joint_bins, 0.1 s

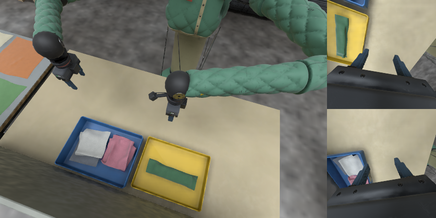R joints 65 63 -58 110 82 -102 -53, 724 -407 238, 1 0 -100, -100 -10 -1, 71. L joints 101 35 -103 109 95 -80 -12, 728 63 238, 1 0 -100, -100 -9 -1, 71. Torso joints 720. Base. Camera 988 84 847, -39 -9 -92, -31 95 4

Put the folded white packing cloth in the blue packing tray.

128 128 128 128 128 128 128 164 128 129 128 129 128 128 128 163 128 128 128 128
